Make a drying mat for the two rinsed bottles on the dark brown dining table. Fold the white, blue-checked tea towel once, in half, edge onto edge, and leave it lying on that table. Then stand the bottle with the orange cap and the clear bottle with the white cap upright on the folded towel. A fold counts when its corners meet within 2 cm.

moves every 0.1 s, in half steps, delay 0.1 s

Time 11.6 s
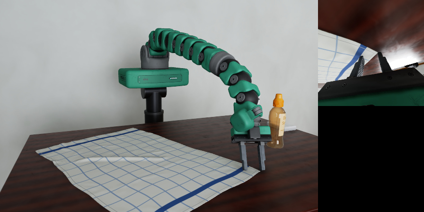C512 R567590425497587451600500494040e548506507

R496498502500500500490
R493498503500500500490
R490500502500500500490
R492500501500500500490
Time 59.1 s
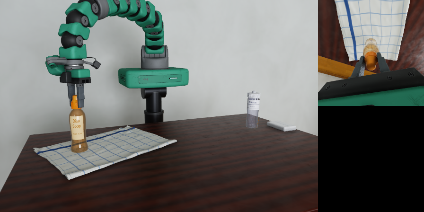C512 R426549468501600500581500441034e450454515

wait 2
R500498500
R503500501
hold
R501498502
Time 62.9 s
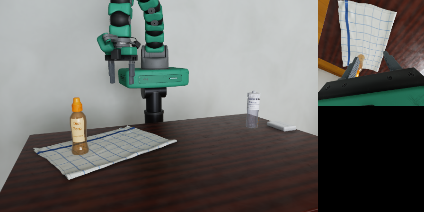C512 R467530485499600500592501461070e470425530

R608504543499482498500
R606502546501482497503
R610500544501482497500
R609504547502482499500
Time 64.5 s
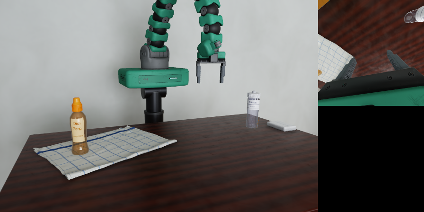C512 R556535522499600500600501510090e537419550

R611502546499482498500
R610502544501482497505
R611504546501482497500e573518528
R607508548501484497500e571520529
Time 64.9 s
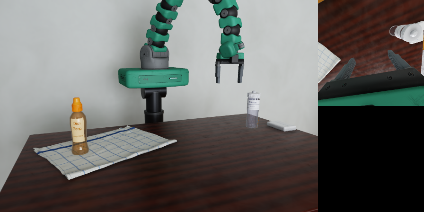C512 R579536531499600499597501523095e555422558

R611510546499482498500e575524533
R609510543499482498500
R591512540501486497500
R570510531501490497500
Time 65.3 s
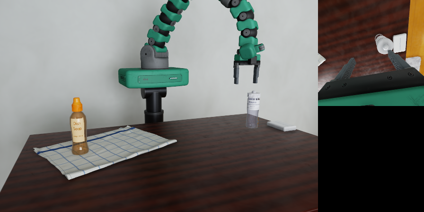C512 R601538541499600499594501535095e571426564

R543504519499494498500
hold
hold
hold
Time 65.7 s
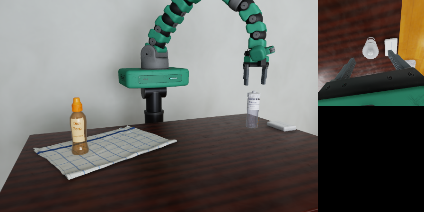C512 R611540545499600499592501539095e578429568

hold
R498520501502498499495
R497540499
R497556499500500500500
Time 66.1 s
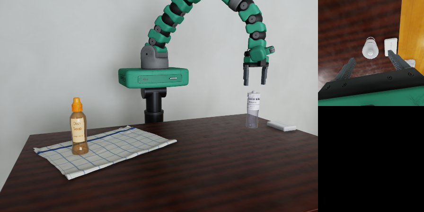C512 R611541545500600500592500539095e578430567

R497556499498500501496
R498548501
R500536500499500498495
R499518503
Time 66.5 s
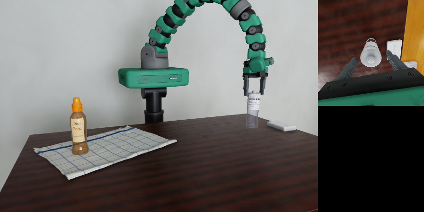C512 R610553544499600500592501540086e581439565

R498506501
hold
R500498500500500500496
hold
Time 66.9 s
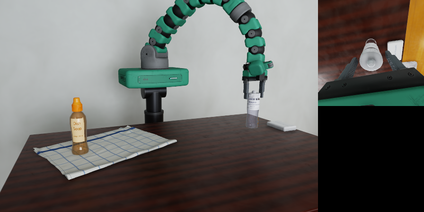C512 R610556544500600500592500540081e582441564

R499498503500500500496
hold
R500498500500500500496
R500498500
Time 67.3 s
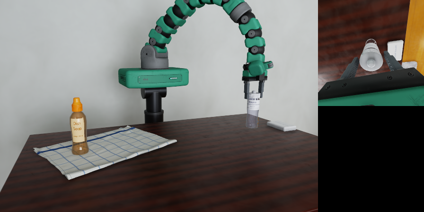C512 R610556544500600500592500539073e582441564

R500498500500500500496
R499496503
R501496502500500500496
hold
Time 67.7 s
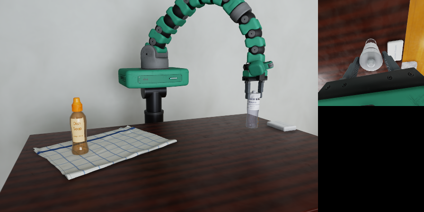C512 R610556544500600500592500539065e582441564

R500498500500500500496
R498498501
R498498501500500500496
hold
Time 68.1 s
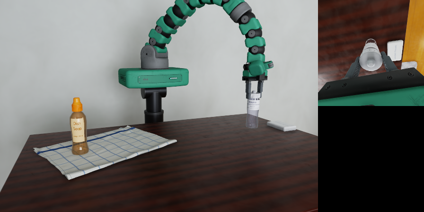C512 R610556544500600500592500539057e582441564

R500498500500500500496
hold
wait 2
R491472499500504500500
R481444495500508500500
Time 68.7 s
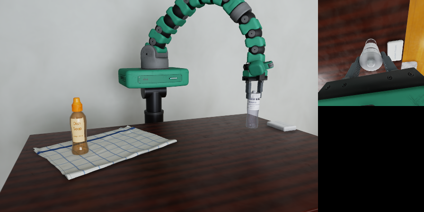C512 R610556544500600500592500539056e582441564

R453428485500512500500
R426436475500514500500
R403458465501514502500
R396482464501514502500
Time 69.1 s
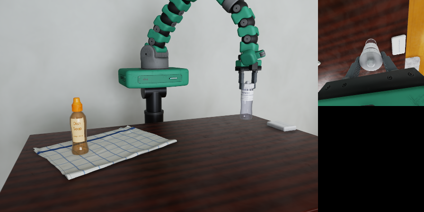C512 R599543540501600500595499531056e572430563

R390496462501514502500
R390498460499514503500
R388498461499514503500
R389498463498514501500
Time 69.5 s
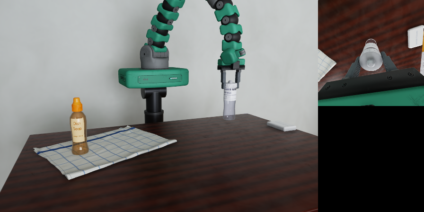C512 R576543533500600500598500522056e556426556

R387498463500512500500
R389498463501512502500
R387498459499514503500
R388498461499514503500
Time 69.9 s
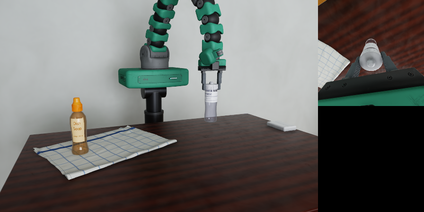C512 R553543525500600500599499513056e538424549

R389498463499514503500
R389498463501512502500
R387498463500512500500
R387498463498514501500
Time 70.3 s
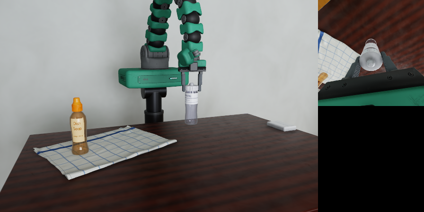C512 R530543517500600501600500504056e520424542

R387498463499514503500
R387498463499514503500
R386498462499514503500e404508480
R388496461499512503500e405510482
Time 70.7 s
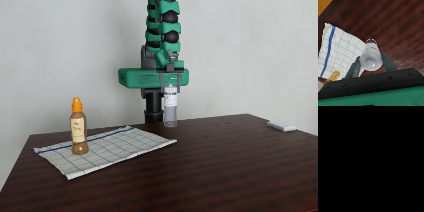C512 R507544510500600500600500493056e501424538

R390498460498512501500e413512485
R388500461498514501500e418514485
R387504463501514502500e418518485
R389508464501514502500
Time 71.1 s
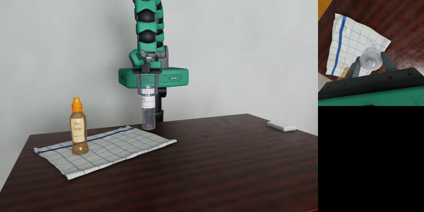C512 R485544502501600500599499484056e481427534

R401520466499514503500
R419534473499512503500
R445540482499508503500
R462538488498506501500
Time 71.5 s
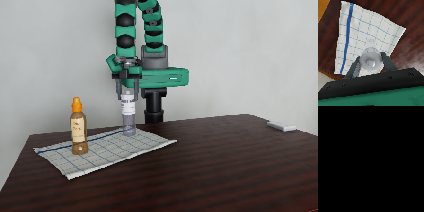C512 R466549496500600501597500476056e467433531

R482522494498504501500
hold
hold
hold
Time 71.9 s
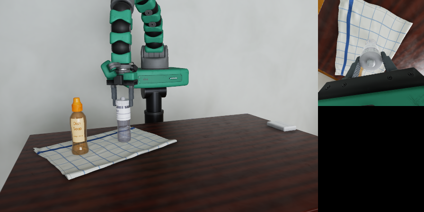C512 R463554495500600500596500473056e463438528

R498498501
R498500501
R500504500
R501508502
R501510502
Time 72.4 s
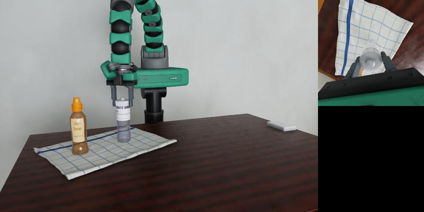C512 R463554494500600500596500473056e463438528

R498510501
R500508500
R500498500
hold
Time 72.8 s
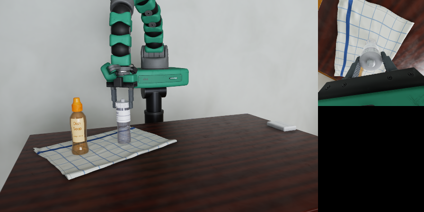C512 R463556495500600500596500473056e463439527

hold
hold
R501498502
hold
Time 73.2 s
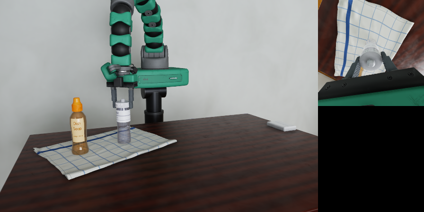C512 R463556494500600500596500473056e463439527

R499498503500500500527
R498498501
hold
hold
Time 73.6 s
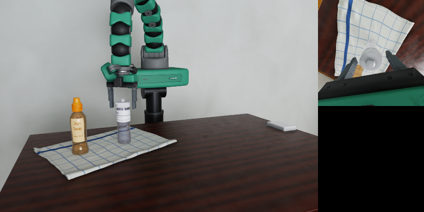C512 R463556495500600500596500473083e463439527

R501486502
R501464502
R501436502
R501414502
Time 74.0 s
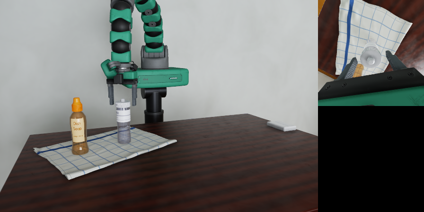C512 R463551495500600500596500473083e463437529

R512406508
R528408521
R544418531
R555430542
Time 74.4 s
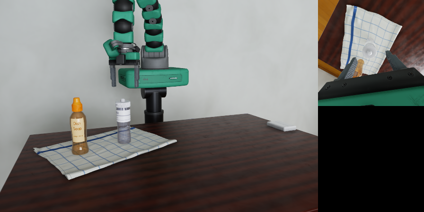C512 R467533497500600499596500474083e466423536

R554446540
R541460530
R524478520
R512490508
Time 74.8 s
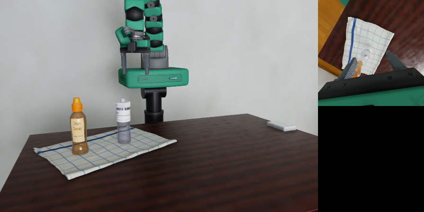C512 R476523505499600500596500474083e473413545

hold
hold
hold
hold
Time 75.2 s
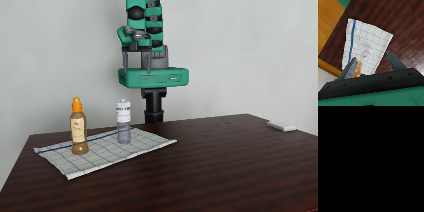C512 R477523505500600500596500474083e474412546

hold
hold
hold
hold
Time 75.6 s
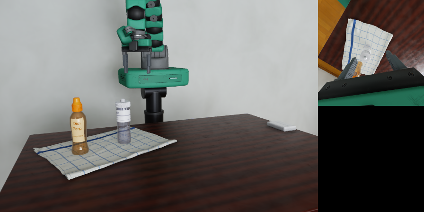C512 R477522505500600500596500474083e474412546

hold
hold
hold
hold
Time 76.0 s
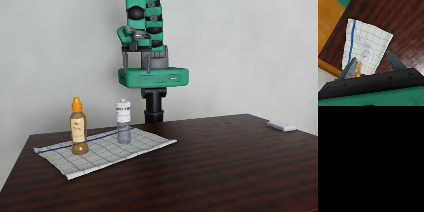C512 R477522505500600500596500474083e474412546

done
